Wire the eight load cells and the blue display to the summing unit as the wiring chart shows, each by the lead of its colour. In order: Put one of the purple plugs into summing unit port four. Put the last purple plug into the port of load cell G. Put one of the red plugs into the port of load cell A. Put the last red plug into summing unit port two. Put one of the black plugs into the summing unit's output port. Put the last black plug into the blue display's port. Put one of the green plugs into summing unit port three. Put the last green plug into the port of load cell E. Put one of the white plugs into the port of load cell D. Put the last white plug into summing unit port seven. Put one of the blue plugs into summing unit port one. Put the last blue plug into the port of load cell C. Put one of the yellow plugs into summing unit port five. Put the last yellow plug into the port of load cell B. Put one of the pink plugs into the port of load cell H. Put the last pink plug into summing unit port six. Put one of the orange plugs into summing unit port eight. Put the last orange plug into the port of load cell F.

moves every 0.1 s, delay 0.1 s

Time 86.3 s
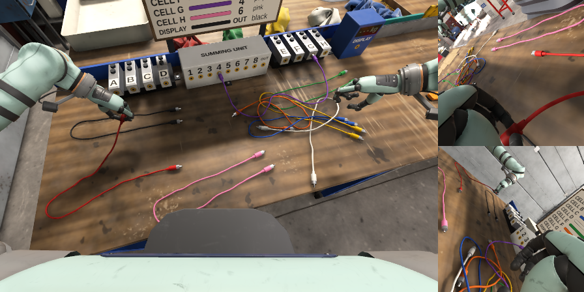C563 R580597329472595509409470528013t514521590i514558592m505536562e626578252 L427616331500600500400500504002t515472590i515452592m505462553e376572268 E500557

L480502517500481500500i504519486
L487507518501491500500
L495505511501496501500
L499501503
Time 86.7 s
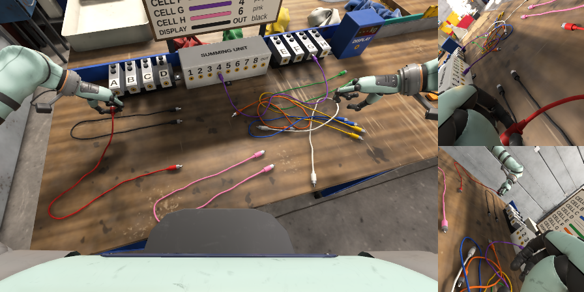C563 R580597329472596509409470528013t514521590i514558592m505536562e626578252 L418617338501600499403501475002t515472590i516452592m505462553e375572266 E500557

hold
hold
hold
hold
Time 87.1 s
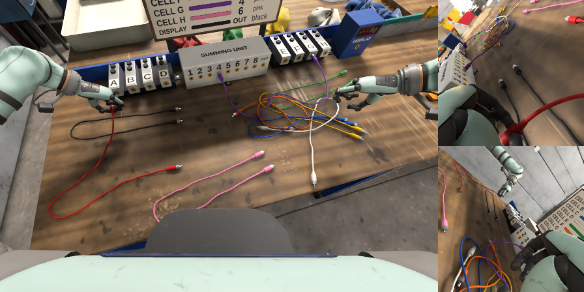C563 R580597329472596509409470528013t514521590i514558592m505536562e626578252 L418617339500600500404500474002t515472590i516452592m505462553e375573266 E500557

L501499500
L501498500
L501498499
hold
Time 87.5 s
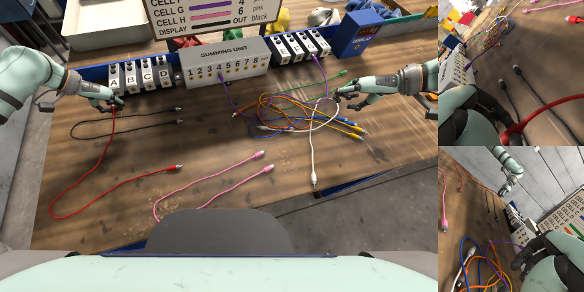C563 R580597329472596509409470528013t514521590i514558592m505536562e626578252 L418617339500600500403500474002t515472590i516452592m505462553e375573266 E500557

hold
hold
L497503510498501499500
L494509520496501498500
L494511524495501498500
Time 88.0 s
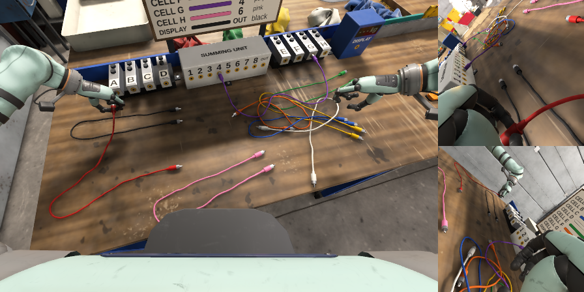C563 R580597329472596509409470528013t514521590i514558592m505536562e626578252 L418618341500600499403500474002t515472590i516452592m505462553e377573269 E500557

L494509525495501499500
L494505520
L496501514
L497499510
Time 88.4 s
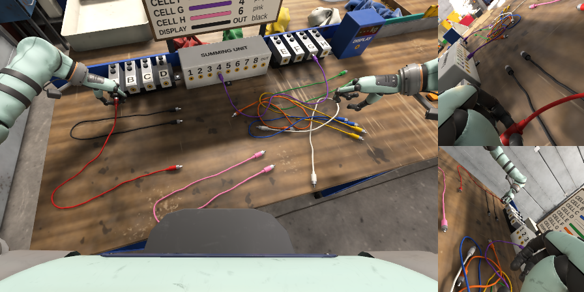C563 R580597329472596509409470528013t514521590i514558592m505536562e626578251 L415623351503600492403501476002t515472590i516452592m505462553e385575279 E500557

L497498509
L496498510t502482490i504519485
L496498511
L497499509
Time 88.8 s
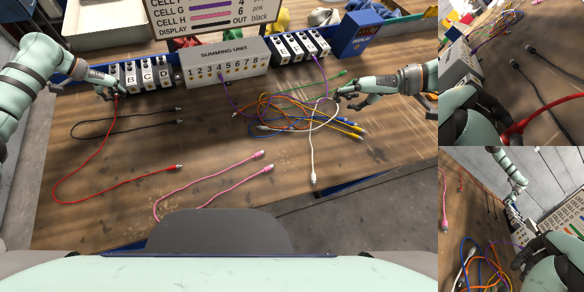C563 R580597329472596509409470528013t514521590i514558592m505536562e626578252 L414623356502600492403500476002t516472590i516452592m505462553e389574285 E500557

hold
hold
hold
L498499499
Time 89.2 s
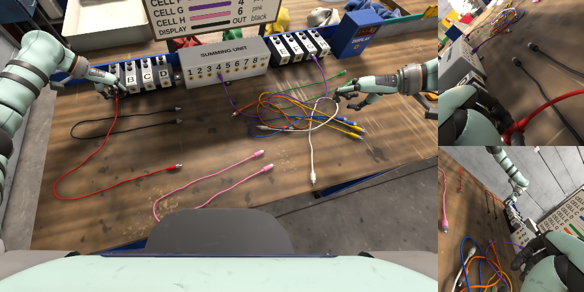C563 R579597329472595509409470528013t514521590i514558592m505536562e625579253 L413623358502600492403500476002t517472590i516452592m505462553e390574287 E500557

L500499496
L500499496
hold
hold
